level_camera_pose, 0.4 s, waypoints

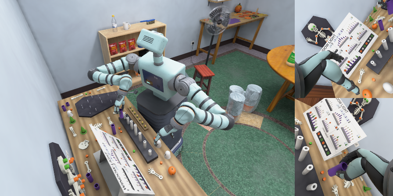R -190 765 768, -1 100 0, -56 -1 -83, 19, tips 13 24 104, 20 55 105, 5 56 105. L 74 706 497, 0 100 0, 93 0 38, 81, tips 13 10 103, 18 -89 104, 3 -90 105. Base. Camera 957, -1 65 76, 100 2 0
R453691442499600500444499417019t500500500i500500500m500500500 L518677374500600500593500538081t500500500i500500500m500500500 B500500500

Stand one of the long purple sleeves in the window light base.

R468692438500600500446500416005t500502500i500498500m500499500
